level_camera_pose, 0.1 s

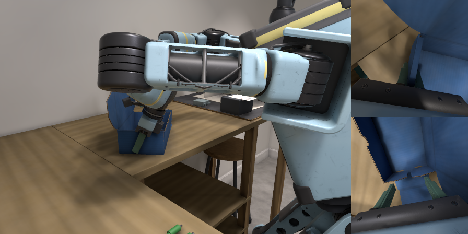R -91 252 984, 0 100 1, -100 0 9, 77. L -123 337 756, -41 91 2, 7 1 100, 9. Base. Camera 359, 0 30 96, 100 0 0
R477563496500600501400500509077 L469584439459591502507501600009 B500500500

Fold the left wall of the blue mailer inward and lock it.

R478557505500600501405500532077 L468587438456590500507503600008
